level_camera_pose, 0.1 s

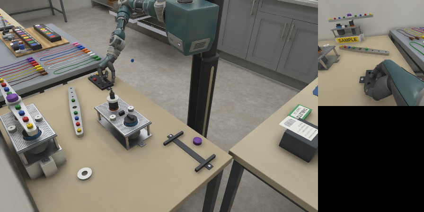R -267 633 1054, 28 74 -61, -90 -1 -43, 14, tips 15 26 125, 15 68 125, 6 43 73, -10 41 64, -21 39 59. Base. Camera 1458, -1 60 80, 100 1 0
R433658514528574439410499457014t500500500i500500500m500500500r500500500l500500500 B500500500

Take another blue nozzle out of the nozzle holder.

R433658514528574439410499457015i499502500r500500501l501500500
